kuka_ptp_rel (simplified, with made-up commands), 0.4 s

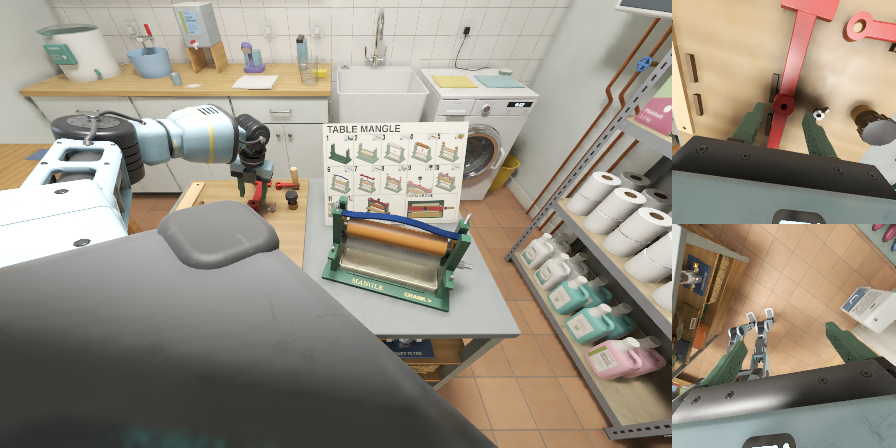R joints 14 116 21 131 121 -85 45, 307 -344 328, -1 0 -100, 0 -100 0, 110. L joints 92 80 -91 73 -98 80 39, 380 672 78, -14 15 -98, 68 -71 -21, 54. Torso joints 474. Base. Head 45 46. Camera 124 57 576, 50 49 -72, 70 -71 0

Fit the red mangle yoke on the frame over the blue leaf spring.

R: PTP_REL {A1 -0.05, A2 0.03, A3 0.01, A4 -0.01, A5 0.00, A6 0.03, A7 0.00}
L: PTP_REL {A1 -3.45, A2 -1.29, A3 -0.93, A4 -2.57, A5 0.93, A6 -4.40, A7 -0.74}
